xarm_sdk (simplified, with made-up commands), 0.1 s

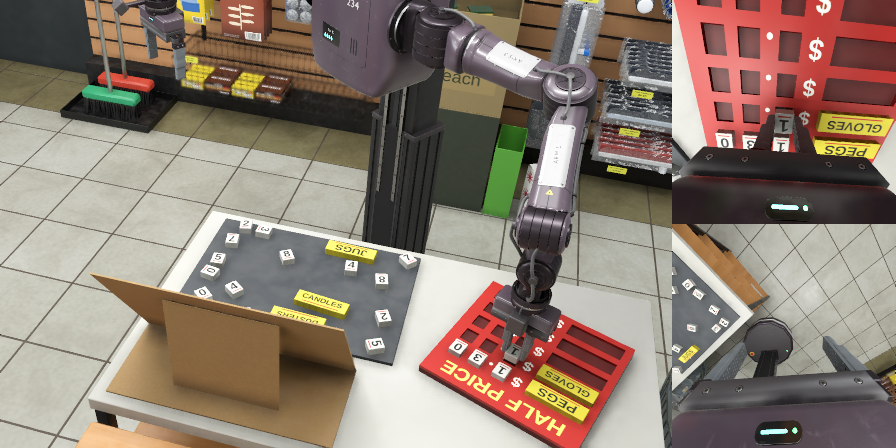R 462 -201 331, 0 0 -100, 0 -100 0, 110. L 249 677 46, 0 0 -100, -24 97 0, 25. Base. Camera 1156 1171 1084, -52 -59 -62, -77 63 5
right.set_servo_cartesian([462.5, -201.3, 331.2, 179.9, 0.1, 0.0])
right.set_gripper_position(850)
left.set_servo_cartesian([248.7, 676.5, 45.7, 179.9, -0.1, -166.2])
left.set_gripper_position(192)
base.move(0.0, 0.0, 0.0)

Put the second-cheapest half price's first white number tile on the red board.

right.set_servo_cartesian([462.4, -201.3, 331.3, 180.0, 0.1, 0.0])
left.set_servo_cartesian([248.9, 676.4, 43.5, 180.0, -0.1, -166.2])
left.set_gripper_position(116)
